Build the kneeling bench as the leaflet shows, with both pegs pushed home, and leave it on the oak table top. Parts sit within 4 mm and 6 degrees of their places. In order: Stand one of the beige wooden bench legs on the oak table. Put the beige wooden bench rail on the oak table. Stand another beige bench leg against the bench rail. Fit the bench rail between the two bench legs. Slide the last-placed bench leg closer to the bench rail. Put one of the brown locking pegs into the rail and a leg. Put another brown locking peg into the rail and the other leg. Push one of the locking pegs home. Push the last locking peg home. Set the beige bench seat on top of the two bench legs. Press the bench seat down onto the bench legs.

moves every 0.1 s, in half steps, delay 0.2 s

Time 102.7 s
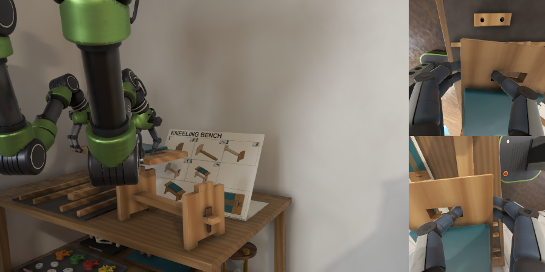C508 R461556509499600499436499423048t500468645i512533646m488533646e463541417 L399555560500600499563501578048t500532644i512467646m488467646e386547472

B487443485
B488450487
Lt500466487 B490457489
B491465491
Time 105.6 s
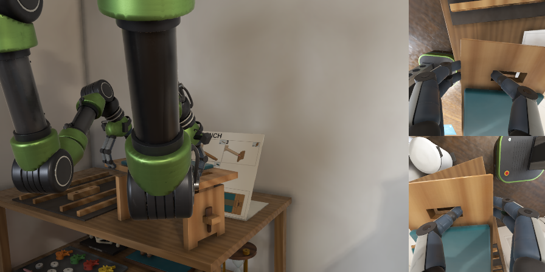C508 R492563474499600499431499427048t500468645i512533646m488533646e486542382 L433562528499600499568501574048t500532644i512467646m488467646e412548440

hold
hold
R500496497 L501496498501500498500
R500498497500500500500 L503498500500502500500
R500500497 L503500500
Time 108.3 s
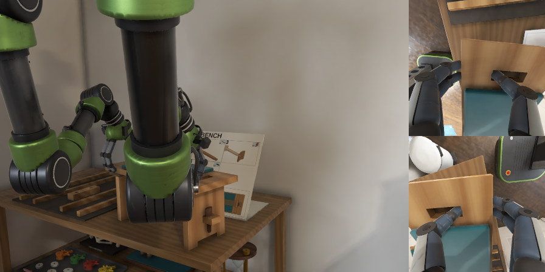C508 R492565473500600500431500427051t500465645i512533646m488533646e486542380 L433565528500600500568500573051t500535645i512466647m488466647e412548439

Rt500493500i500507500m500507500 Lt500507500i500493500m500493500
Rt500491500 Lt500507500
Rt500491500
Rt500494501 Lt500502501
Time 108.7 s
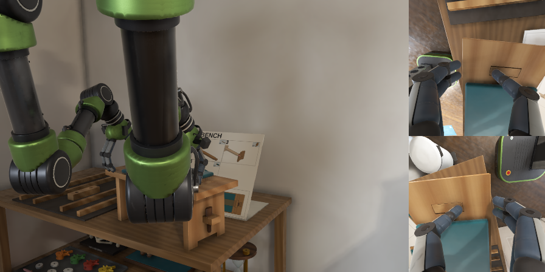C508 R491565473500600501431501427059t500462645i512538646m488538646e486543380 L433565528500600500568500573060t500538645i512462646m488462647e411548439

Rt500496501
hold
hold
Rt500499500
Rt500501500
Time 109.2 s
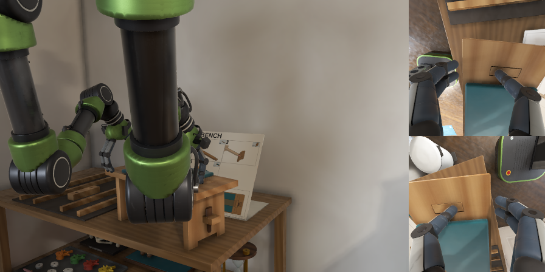C508 R492565473500600501431501427068t500455645i512540646m488540646e486543380 L433565528500600500568500573065t500542646i512459646m488459646e411548439

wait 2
R498478496t500502500 L499476494
R496454492 L496452492
R485426483t500502500 L485426483
R474412472 L475412473
R469412465 L469412465
R469418465 L469418465
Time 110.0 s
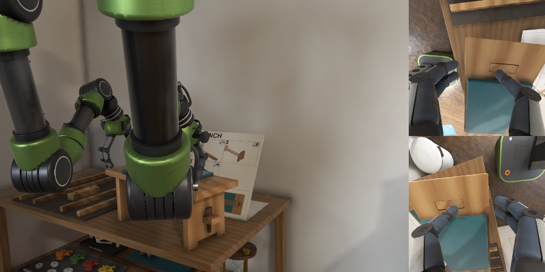C508 R491558472500600501431501427066t500457645i512540646m488540646e486542382 L432558527500600500568500573065t500542646i512459646m488459646e411548441

R475434470 L474434469
R480448477 L480448477
R488468486 L488468486
hold
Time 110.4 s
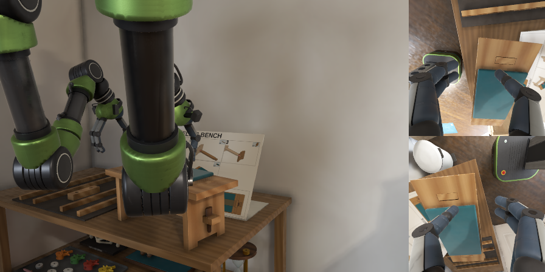C508 R486546467500600501431501427066t500458645i512540646m488540646e483540384 L427545522500600501568499573065t500542646i512459646m488459646e411547445

hold
hold
hold
L501498496
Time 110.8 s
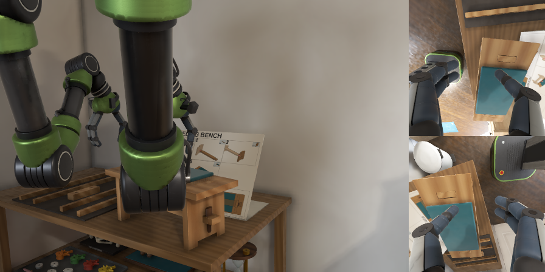C508 R485543466500600501431500427066t500458645i512540646m488540646e483540385 L426543521500600500568500573065t500542646i512459646m488459646e410546446

hold
hold
L500498497
hold
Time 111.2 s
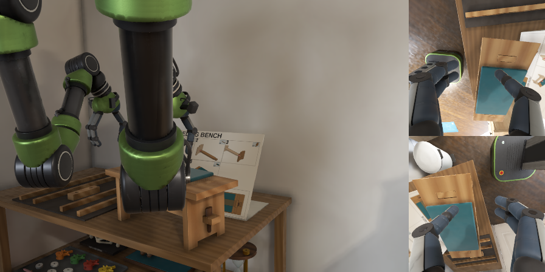C508 R485543466500600500431500427066t500458645i512540646m488540646e483540385 L426543521500600500568500573065t500542646i512459646m488459646e410546446

hold
hold
hold
hold
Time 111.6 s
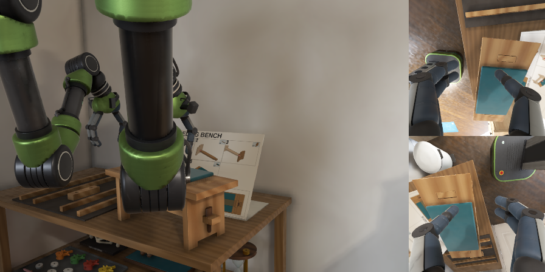C508 R485543466500600500431500427066t500458645i512540646m488540646e483540385 L426543521500600500568500573065t500542646i512459646m488459646e410546446

done
